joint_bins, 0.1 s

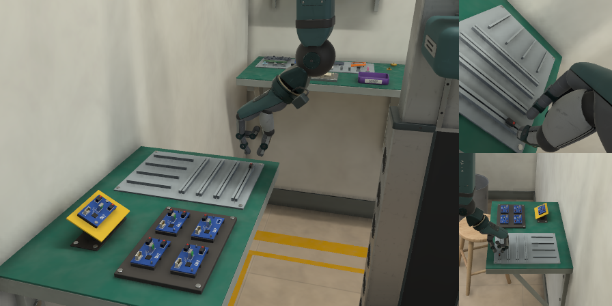R joints 96 53 131 -42 -2, 30 -419 46, -3 -1 -100, -7 -100 1, 5, tips 15 32 125, 16 61 126, 6 44 75. Torso joints 755. Base. Camera 880 -250 427, -88 -23 -41, -25 97 0

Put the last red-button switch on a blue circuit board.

127 132 126 125 130 13 128 128 128 128 128 128 128 128 128 128 128 128 128
